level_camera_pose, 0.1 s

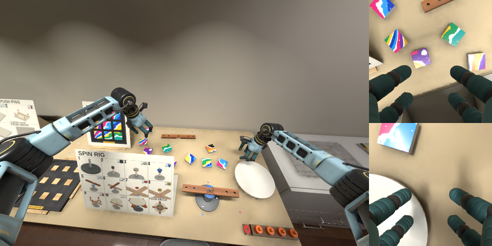R 345 622 399, -23 97 6, 22 0 98, 42, tips 19 -29 131, 19 29 131, -19 29 131, -19 -30 131. L -215 467 437, 7 98 16, 91 1 -42, 43, tips 19 30 131, 19 -30 131, -19 -29 130, -19 30 131. Base. Head 0 43. Camera 697, 0 68 73, 100 0 0
R586656350477597506522500598042t500500500i500500500m500500500r500500500 L446617359507598516591501458043t500500500i500500500m500500500r500500500 B500500500 E500500

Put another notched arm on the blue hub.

Li500499500m500499500 B532548522
